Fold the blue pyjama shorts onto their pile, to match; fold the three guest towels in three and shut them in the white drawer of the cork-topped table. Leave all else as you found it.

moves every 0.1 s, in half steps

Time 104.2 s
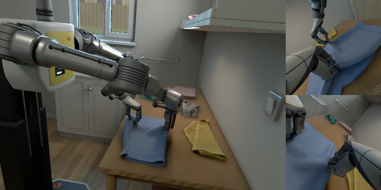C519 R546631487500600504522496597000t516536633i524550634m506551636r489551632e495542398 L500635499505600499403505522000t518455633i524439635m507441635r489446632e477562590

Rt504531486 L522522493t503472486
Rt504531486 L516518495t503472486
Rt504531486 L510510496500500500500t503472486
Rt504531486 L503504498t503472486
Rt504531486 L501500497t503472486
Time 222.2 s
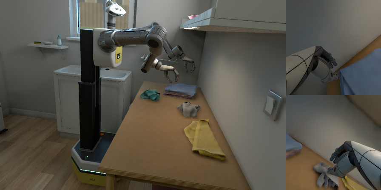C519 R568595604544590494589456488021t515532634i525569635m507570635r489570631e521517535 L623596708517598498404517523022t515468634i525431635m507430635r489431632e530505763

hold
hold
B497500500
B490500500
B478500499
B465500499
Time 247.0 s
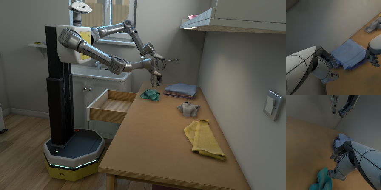C519 R541627676502600502579497561037t514524634i525577636m507578635r489578632e460573593 L554596717517598498404517524022t515468634i525431635m507430635r489431632e461505772

R501540497
R501542494
R500540496
R500532496
R499522498
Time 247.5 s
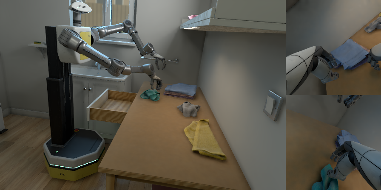C519 R542637675502600502579497561037t514524634i525577636m507578635r489578632e458577596 L554596717517598498404517524022t515468634i525431635m507430635r489431632e461505772

R498512497
hold
hold
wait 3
R497496499
R497494499
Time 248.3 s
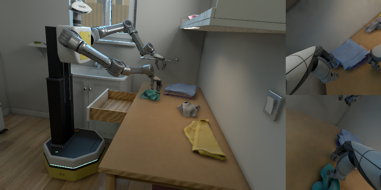C519 R542638675502600502579497561037t514524634i525577636m507578635r489578632e458578597 L554596717517598498404517524022t515468634i525431635m507430635r489431632e461505772

hold
hold
hold
R496502498500502500500
R496510498
R497516499
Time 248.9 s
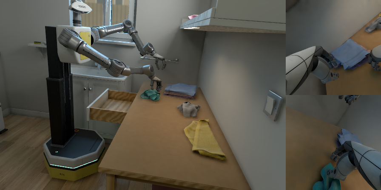C519 R542640675502600502580498560037t514524634i525577636m507578635r489578632e458579597 L554596717517598498404517524022t515468634i525431635m507430635r489431632e461505772

R497516499
R497516499
R498516497
R498514497
R498508497
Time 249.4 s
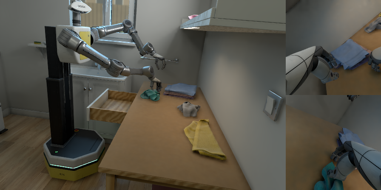C519 R542642675502600501580498560037t514525634i525577636m507578635r489578632e457579599 L553595717518598498404518524022t515468634i525431635m507430635r489431632e461505772

hold
R498506497
Rt500500501
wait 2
Rt500502500i500495500m500496500r500495500
R498506497t501505500i500494500m500495500r500494500
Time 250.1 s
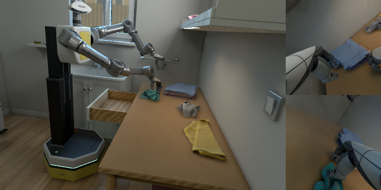C519 R542642675502600501580498560035t514525634i525576636m507577636r489576632e457579599 L554596717517598498404517524022t515468634i525431635m507430635r489431632e461505772

R498504497i500493500m500494500r500494500
Ri500493500m500494500r500494500
Rt500500499i500493500m500494500r500494500
R499502498i500493500m500494500r500494500
Ri500493500m500494500r500494499
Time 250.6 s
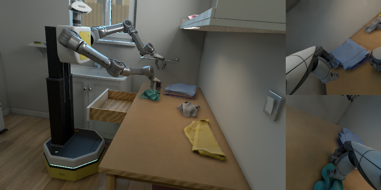C519 R542642675502600501580498560025t514525634i525565636m507567636r489566632e457579599 L554596717517598498404517524022t515468634i525431635m507430635r489431632e461505772

R496502498i500493499m500494499r500494499
Ri500493499m500494499r500494500
Rt500500501i500494500m500495500
R498504497i500495500m500496501r500495500
Ri499494498m500495500r500494500
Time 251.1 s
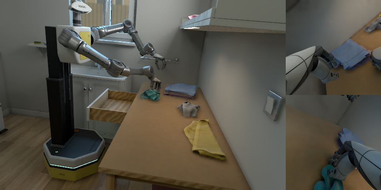C519 R542642675502600501580498560016t514525634i526555636m507558636r489558632e457579598 L554595717517598498404517524022t515468634i525431635m507430635r489431632e461505772

Ri499496499m500494500r500495500
Rm500494500r500496500
Rt502517497i498495498m499497498
Rt503530492i496488495m499494496
Rt505540486i495484492m499492495
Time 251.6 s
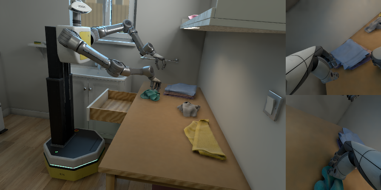C519 R541642675502600501580498560000t516534633i522546633m506550634r489552632e457579598 L554595717517598498404517524022t515468634i525431635m507430635r489431632e461505772

R498504501t503531487i498487493
Rt503529488m499494497
R498502501t503528488m500495498
R497504499t503528488
Rt503528488i496485492
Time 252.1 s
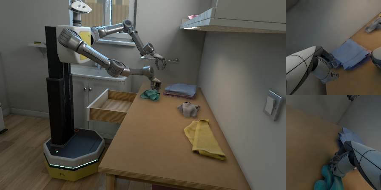C519 R542642675502600501580498560000t517540632i523548634m506545632r489552632e457580599 L554595717517598498404517524022t515468634i525431635m507430635r489431632e461505772

Rt503528488
Rt503528488
Rt503528487
Rt503529487
Rt503528487
Rt503528487
Rt503528487
Rt503528487
Rt503528487
Rt503528487
Rt503528487
Rt503528487
Rt503528487
Rt503528487
Rt503528487
R497494499t503528487
R496486498t503528487
R493474497t503528487
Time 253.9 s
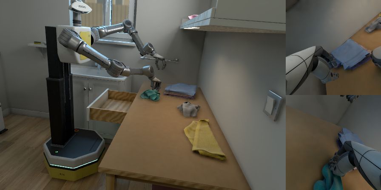C519 R542641675502600501580498560000t517542632i524549634m507545632r489552632e457579598 L554596717517598498404517524022t515468634i525431635m507430635r489431632e461505772

R491458494t503527488
R487448491t503527487
R487446487501504497500t503527487
R489450486501506497500t503527487
R489452483498508497500t503527487
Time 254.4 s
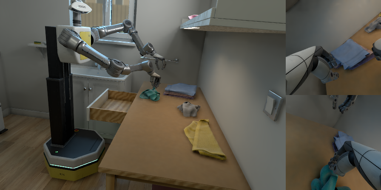C519 R539629673504600502582496558000t517542632i524549634m507545632r489552632e458577591 L554596717517598498404517524022t515468634i525431635m507430635r489431632e461505772

R489452483498508497500t503527487
R489452479498508497500t503527487
R487452475500506496500t503527487
R486452471500508496500t503526487e504484469
R487460472498508497500t503526487
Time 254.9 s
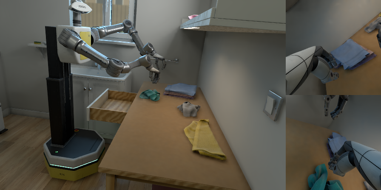C519 R537617667508600500585493552000t517542632i524550634m506545632r489552632e458575583 L554596717517598498404517524022t515468634i525431635m507430635r489431632e461505772

R493472481t503526487
R495488492t503526488i496487493m499501499r500504500
R498496497500500500500t503526488
Rt503526488i496486492
Rt502520491i496487493m500501500
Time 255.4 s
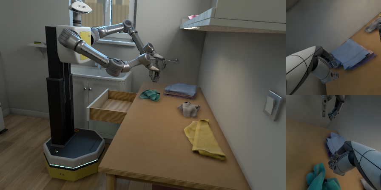C519 R537615665508600499586493551000t518545632i524553635m505547631r489555632e459574581 L554596717517598498404517524022t515468634i525431635m507430635r489431632e461505772

Rt502512495i498491496m500502501
R498498501500504500500t501506497i499497498m500507503r500504500
R501500502500508500500t498491500i500511501m501516503r500512501
R504502507501514502500t496476502i501525502m501528504r500523500
R505506508501520502500t496475502i501526502m500527502r500518500
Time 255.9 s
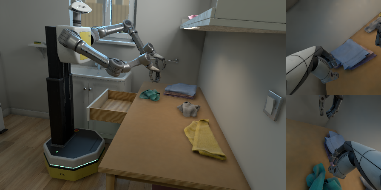C519 R538615666507600499589494544024t515530633i526570637m506570636r489573632e459574583 L554596717517598498404517524022t515468634i525431635m507430635r489431632e461505772

R506508513501524502500i499518500r500510499
R506510510503524501500m500507500r500506500
R506510510504524502500t500499500r500504500
R504512507502524503500
R504512507501524502500t500501501
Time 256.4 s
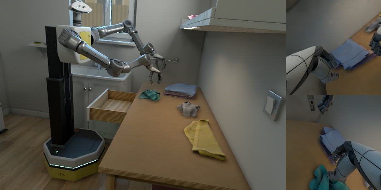C519 R540618669504600500597496524046t514519633i525582636m506581636r489582632e458577591 L554596717517598498404517524022t515468634i525431635m507430635r489431632e461505772

R503514505501524502500i500499500
R503514505501524502500
R502516503501524502500
R500516500501520502500
R499518498500514500500
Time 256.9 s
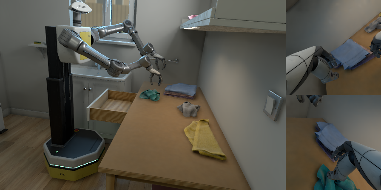C519 R541623670502600500600498504045t514520634i525581636m506581636r489582632e457579599 L554596717517598498404517524022t515468634i525431635m507430635r489431632e461505772

R499518498500508500500
R499522498500506500500
R499524498500504500500
R498526497500504500500
R498526497502504499500e498504508
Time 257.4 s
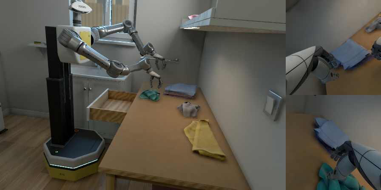C519 R541630670502600500600498500045t514520634i525581636m506581636r489582632e456582602 L554596717517598498404517524022t515468634i525431635m507430635r489431632e461505772

R498526497501506497500
R498528497499506498500
R498530497500504500500
R496528498500504500500
R498522497
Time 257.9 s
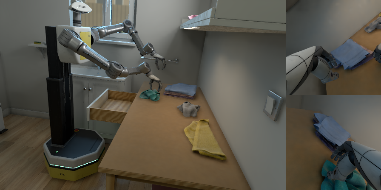C519 R541637670503600500600497495045t514520634i525581636m506581636r489582632e454584604 L554596717517598498404517524022t515468634i525431635m507430635r489431632e461505772

R498512497
hold
hold
hold
R497500499
R497506499
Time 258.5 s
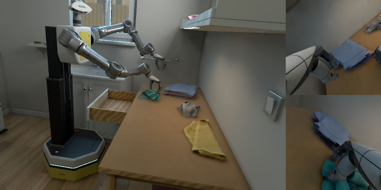C519 R541639670503600500600497495045t514520634i525581636m506581636r489582632e454585604 L554596717517598498404517524022t515468634i525431635m507430635r489431632e461505772

R497514499
R497516499
R497516499
R496514500t500501500
hold
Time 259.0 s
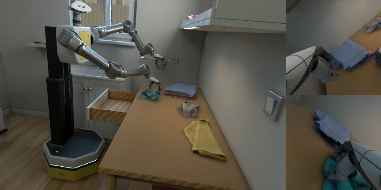C519 R541641670502600499600498496045t514520634i525581636m506581636r489582632e453585606 L553595717517598498404518524022t515468634i525431635m507430635r489431632e461505772

R497508499502502499500t500501500
R497506499
R497506499
hold
hold
Rt500502500i500496499m500497499r500497500
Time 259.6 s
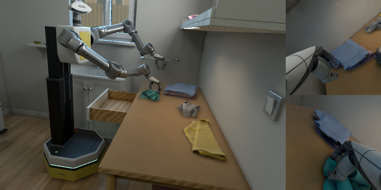C519 R541641670502600500600498495045t514520634i525581636m506581636r489582632e453586606 L554596717517598498404517524022t515468634i525431635m507430635r489431632e461505772

R497504499t501504500i500493499m500494499r500494500
Ri500494500m500495500
Ri500496500m500496500r500494500
Rt501505500i500496500m500496500r500494500
Ri500495500m500495500r500494500
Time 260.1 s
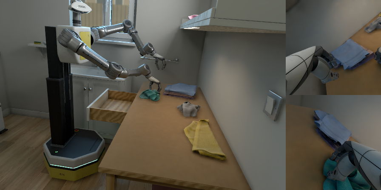C519 R541641670502600500600498495036t514521634i525572635m506573635r489572632e453586605 L554596717517598498404517524022t515468634i525431635m507430635r489431632e461505772

R498502501i500495500m500496500r500494500
Rt501506500i500495500m500495500r500494500
R498504501t501506500i500495500m500495500r500494500
Rt501506500i500495500m500495500r500494500
Rt501507500i500495500m500495500r500494500
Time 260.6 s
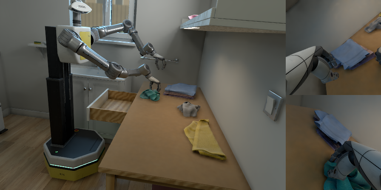C519 R541641670502600500600498495024t514524634i525564635m506566635r489562632e453586606 L554596717517598498404517524022t515468634i525431635m507430635r489431632e461505772

Rt501507500i500495500m500495500r500494500
Rt501508500i500495500m500495500r500494499
R498502497t501508500i500494500m500495500r500494499
R498502497t501508500i500494500m500495500r500494500
R498502497t501504499i500494499m500495500
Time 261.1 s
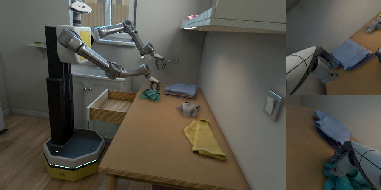C519 R541641670502600500600498495011t515530635i526557636m506558636r489553632e453586606 L554596717517598498404517524022t515468634i525431635m507430635r489431632e461505772

R498504497i499494499m500495500
Rm500494500
Rt501508499i499498499m500499499
Rt502521495i497491496m500496497
Rt504533489i496484493m499492495
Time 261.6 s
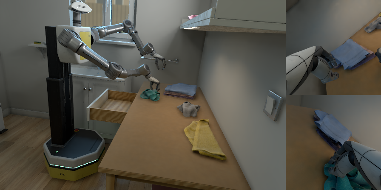C519 R541641670503600500600497495005t516533635i525554635m506555635r489552632e453586606 L554596717517598498404517524022t515468634i525431635m507430635r489431632e461505772

Rt505539484i495481491m499490495
Rt504534485
Rt504531486i492482492m500490495
Rt504531486i493481491
R498504497t504531486i493479490m500490495
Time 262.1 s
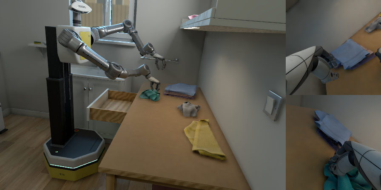C519 R541641670503600500600497495000t517540633i526555636m506554635r489552632e453586606 L554596717517598498404517524022t515468634i525431635m507430635r489431632e461505772

Rt504532486m500489495
Rt504532486
R497506495t504532486
Rt504532485i493478489
R498504497t504532485
Rt504533485m497488494
Rt504533485
Rt504533485
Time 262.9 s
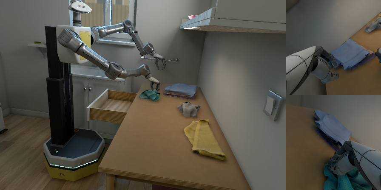C519 R541642670503600500600497495000t517540634i527554636m508554636r489552632e453586606 L554596717517598498404517524022t515468634i525431635m507430635r489431632e461505772

Rt504533485
Rt504533485
Rt504533485
Rt504533485
Rt504533485
Rt504533485
Rt504533485
R499498498t504533485
R498494497t504533485
R498490497503500501500t504533485
R497476495506500501500t504533485
R497460495507500500500t504533485
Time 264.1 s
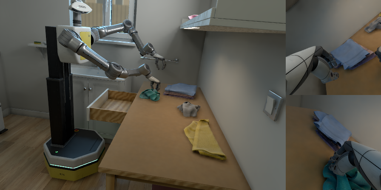C519 R541640670502600502600498495000t517540634i527555636m508554636r489552632e453586604 L554596717517598498404517524022t515468634i525431635m507430635r489431632e461505772

R496450493507498500500t504533485
R496450493508498502500t504533485
R497450492510500501500t504533485
R497452492509502499500t504533485
R495452489510502496500t504533485
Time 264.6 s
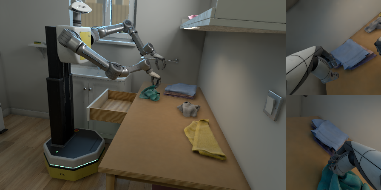C519 R541628669502600509600498495000t517540634i527555636m508554636r489552632e454584598 L554596717517598498404517524022t515468634i525431635m507430635r489431632e461505772

R493452488510502494500t504533485e504494472
R494452483510502494500t504533485i492478490
R493454481510502494500t504533485
R491454478511502495500t504533485
R491454478513502494500t504534484m497487494
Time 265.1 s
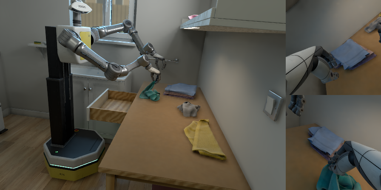C519 R540616665508598518600494492000t517540634i527554636m508554636r489552632e454584590 L554596717517598498404517524022t515468634i525431635m507430635r489431632e461505772

R491454475512504493500t504534484
R490454473510504494500t504534484
R490456473510502494500t504534484
R490456473510502494500t504534484
R491458470510502494500t504534484e496498467
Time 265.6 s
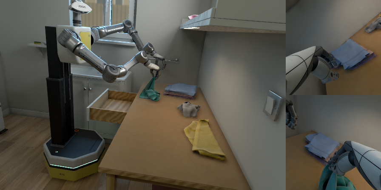C519 R538604659514595527599488489000t517539634i527554636m509553636r489552632e452586582 L554596717517598498404517524022t515468634i525431635m507430635r489431632e461505772

R491458470511502495500t504534484e494498468
R493460469511502495500t504534484e494498471
R492462472510502494500t504534484e493500474
R494462471508502495500t504534484
R494462471507502496500t504534484
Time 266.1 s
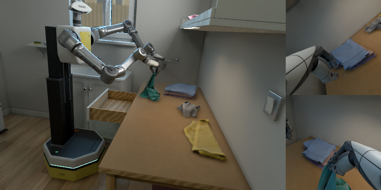C519 R537595653519592535598485486000t517539634i527554636m509553636r489552632e450586574 L554596717517598498404517524022t515468634i525431635m507430635r489431632e461505772

R495462470508504497500t504534484
R493464469508504497500t504534484
R491464468506502499500t504534484
R491466468505502497500t504534484
R493464467505502497500t504534484
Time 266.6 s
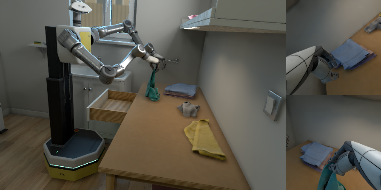C519 R536585645522589540597483483000t517539634i527554636m509553636r489552632e448585568 L554596717517598498404517524022t515468634i525431635m507430635r489431632e461505772

R492466465507502496500t504534484
R494466464508502497500t504534484
R492466465508502497500t504534484
R493466462506504499500t504534484
R491466463505504497500t504534484e492490472
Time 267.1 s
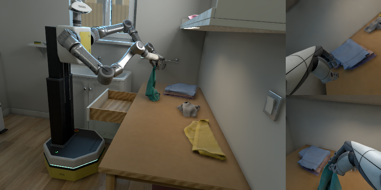C519 R535577637525586545596482480000t517539634i527554636m509553636r489552632e446584561 L554596717517598498404517524022t515468634i525431635m507430635r489431632e461505772

R492468460507502496500t504534484
R492468460508502497500t504534484
R491470456506502499500t504534484
R492468458506502499500t504534484
R492470458507504496500t504534484
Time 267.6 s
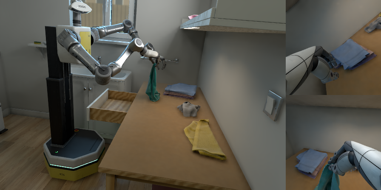C519 R533569627528583549595481477000t517539634i527554636m509553636r489552632e443582554 L554596717517598498404517524022t515468634i525431635m507430635r489431632e461505772

R491470459507504496500t504534484
R490472454507502496500t504534484
R490472454506502499500t504534484
R490474454506502499500t504534484
R492472453507502496500t504534484
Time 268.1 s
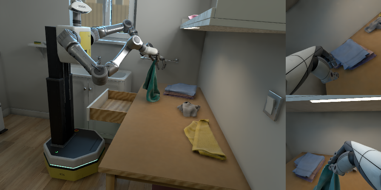C519 R532562616532579553594480473000t517539634i527554636m509553636r489552632e439581547 L554596717517598498404517524022t515468634i525431635m507430635r489431632e461505772

R492478458505502497500t504534484
R493482467503502498500t504534484
R494488480504502500500t504534484
Rt504534484
Rt504534484
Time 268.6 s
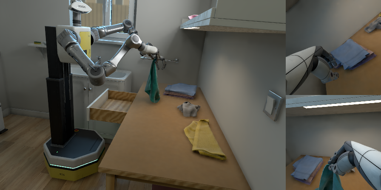C519 R531559609534576555594480471000t517539634i527554636m509553636r489552632e436581543 L554596717517598498404517524022t515468634i525431635m507430635r489431632e461505772

Rt504534484
Rt504534484
Rt504534484
Rt504534484
Rt504534484
